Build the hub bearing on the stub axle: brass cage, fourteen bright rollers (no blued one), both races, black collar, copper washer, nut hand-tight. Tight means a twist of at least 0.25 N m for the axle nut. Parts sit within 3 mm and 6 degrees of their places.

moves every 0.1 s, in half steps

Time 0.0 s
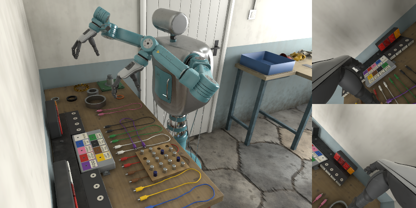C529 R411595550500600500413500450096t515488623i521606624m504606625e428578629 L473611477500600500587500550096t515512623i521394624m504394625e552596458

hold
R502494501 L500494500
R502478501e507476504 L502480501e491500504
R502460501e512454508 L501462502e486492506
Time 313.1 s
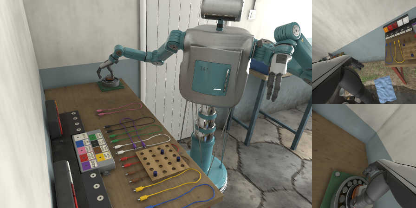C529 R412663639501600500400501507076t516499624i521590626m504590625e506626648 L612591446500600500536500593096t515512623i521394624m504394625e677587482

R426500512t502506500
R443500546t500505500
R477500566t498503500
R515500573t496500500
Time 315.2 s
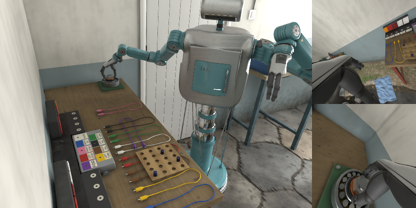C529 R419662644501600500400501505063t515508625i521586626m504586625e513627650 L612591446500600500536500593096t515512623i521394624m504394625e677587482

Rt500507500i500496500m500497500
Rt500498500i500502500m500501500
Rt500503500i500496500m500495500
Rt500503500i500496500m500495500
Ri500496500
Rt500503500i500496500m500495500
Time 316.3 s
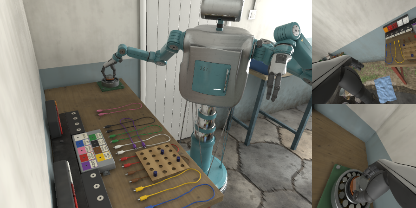C529 R419662644501600500400501505048t515514625i521577626m504577626e513627650 L612591446500600500536500593096t515512623i521394624m504394625e677587482

R502500501t501526494i500484496m500491497
Rt503536490i500477494m500488496
Rt503534490m500487496
Rt503535490i499476494m500486497
hold
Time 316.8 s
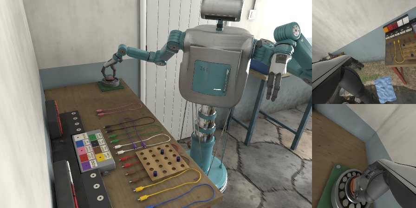C529 R419662644501600500400501505044t516517624i521575625m504576625e514628650 L612591446500600500536500593096t515512623i521394624m504394625e677587482

R500500500500510500500
R499500502500530500500
R499500502500546500500
R499500502500552500500
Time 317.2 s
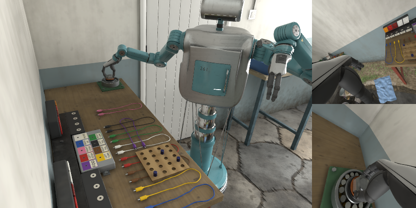C529 R419662644501600500404501528044t514517624i521575625m504576625e513630648 L612591446500600500536500593096t515512623i521394624m504394625e677587482

R499500502500552500500
R501500502500552500500
R501500502500552500500
R501500504501554498500t508535490m500485496
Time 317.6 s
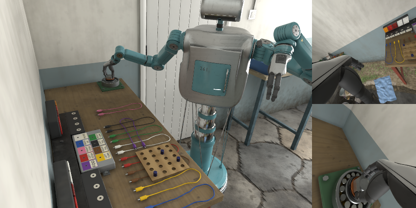C529 R419662644500600500420500560044t511517624i522574626m505577626e509633643 L612591446500600500536500593096t515512623i521394624m504394625e677587482

R503500505499542498500
R503500503500522500500
Rt510536489
hold
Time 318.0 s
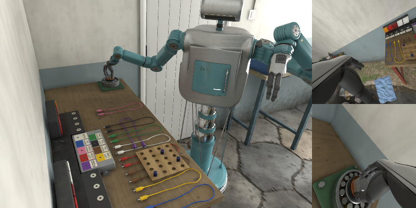C529 R418662644499600500429500571044t511517624i522574626m505577626e506635640 L612591446500600500536500593096t515512623i521394624m504394625e677587482

Rt512536489
R503500503499512498500e492496500
R503500503499528498500
R503500503501538498500
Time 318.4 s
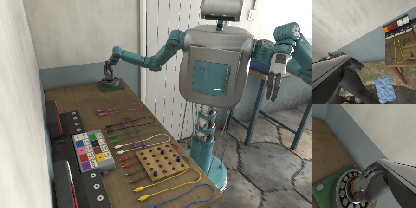C529 R418662644500600499438500578044t512517624i522574626m506577626e504634639 L612591446500600500536500593096t515512623i521394624m504394625e677587482

R503500503501542498500t512536489i498477493
R503500503498544499500
R503500503498546499500t514536489
R504500501501536498500
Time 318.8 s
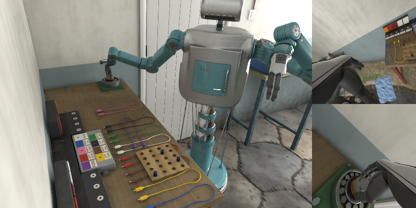C529 R418662645500600499462500593044t510516624i522573625m506578626e498635634 L612591446500600500536500593096t515512623i521394624m504394625e677587482

R504500501501520498500t517537489i498478494m498483495
hold
hold
Rt517537488
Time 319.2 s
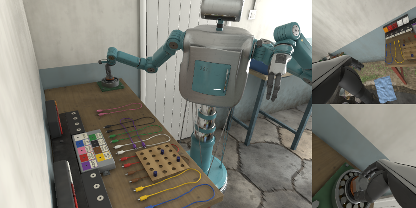C529 R419662645500600500466500594044t513516625i522574625m505577626e497635633 L612591447500600500536500593096t515512623i521394624m504394625e677587482

hold
hold
hold
R501500498
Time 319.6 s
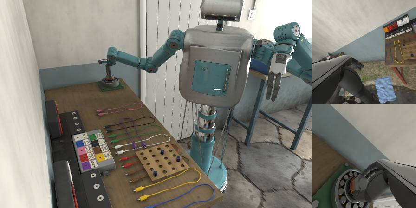C529 R419662645500600500466500594044t516516625i522574625m504576626e497635633 L612591447500600500536500593096t515512623i521394624m504394625e677587482

hold
Rt510532492i498480495m500487497
R499500498498502499500t504514498i499491499m500495499
R499500498498498499500t499500500i501500500m500501500
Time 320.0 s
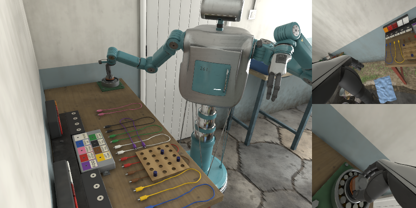C529 R419662645500600499466501594045t517516625i521575626m504577626e497635633 L612591447500600500536500593096t515512623i521394624m504394625e677587482

R499500498500496500500t499499500i501501500m500501500
R501500498500496500500t500498500i500501500m500502500
R501500498500496500500t500498500i500501500m500502500
Rt500495500i500503500m500504500
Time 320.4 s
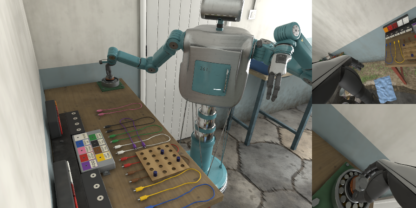C529 R419662645500600499463501593050t516513625i521578626m504579626e498635634 L612591446500600500536500593096t515512623i521394624m504394625e677587482

R498490499500498500500t499492499i500509499m500509499
R500478500t499499499i500505499m500503499
R500454500500498500500t499497500i500507500m500506500e489482511
R502434501500496500500t500493500i500508500m500509500e483476516
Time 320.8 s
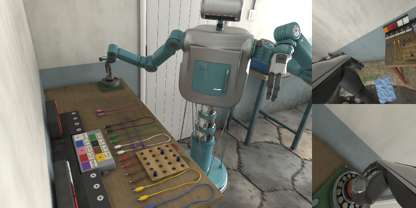C529 R419655645500600499462501592063t515508624i522586625m504586625e497633635 L612591446500600500536500593096t515512623i521394624m504394625e677587482

R505426497500486500500t500487500i500513500m500514500e489476518
R511430497500476500500t500484500i500514500m500517500e498480520
R514434496500468500500t500485499i499511500m500513500
R514442496501464498500i500508499
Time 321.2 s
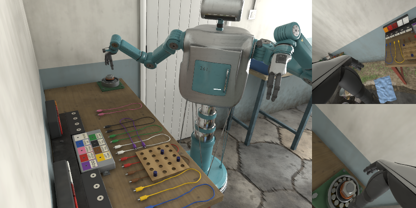C529 R421640644500600499445500584096t515490624i521603625m504605626e496629639 L612591447500600500536500593096t515512623i521394624m504394625e677587482

R514448496501464498500i500504499
R514450496500466500500
R514458496498470499500
R511468497498476499500
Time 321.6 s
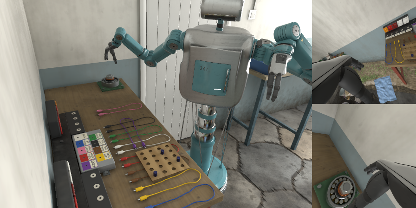C529 R424632643500600499428501570096t515488623i521605624m504606625e497627642 L612591446500600500536500593096t515512623i521394624m504394625e677587482

R507478498500484500500
R502488499500490500500
hold
hold
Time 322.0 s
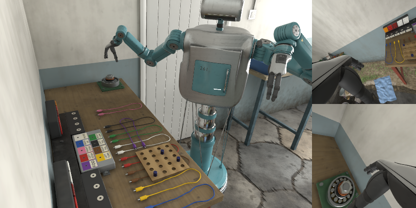C529 R425628642501600499423501563096t515488623i521605624m504606625e498626643 L612591446500600500536500593096t515512623i521394624m504394625e677587482

hold
hold
hold
hold
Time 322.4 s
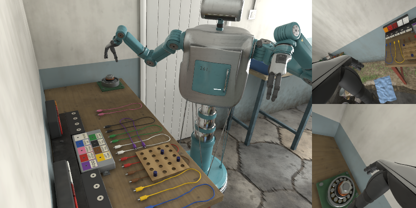C529 R425629642501600499423501563096t515488623i521605624m504606625e498626643 L612591446500600500536500593096t515512623i521394624m504394625e677587482

hold
hold
hold
hold
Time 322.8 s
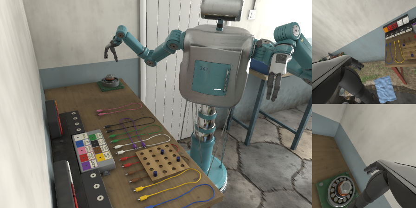C529 R425629642501600499423501563096t515488623i521605624m504606625e498626643 L612591446500600500536500593096t515512623i521394624m504394625e677587482

done
